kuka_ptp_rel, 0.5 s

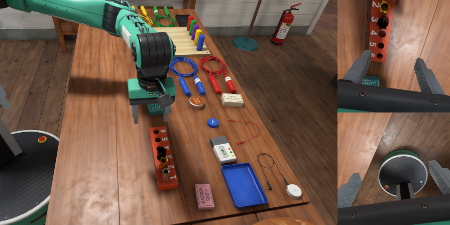R joints 109 16 -90 87 -72 96 -108, 578 3 337, 0 0 -100, 0 -100 0, 110. L joints 74 41 -60 77 74 -105 -7, 697 336 185, 0 0 -100, -61 -79 0, 70. Torso joints 615. Camera 1003 20 658, -43 55 -71, 74 67 8

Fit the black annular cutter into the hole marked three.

END
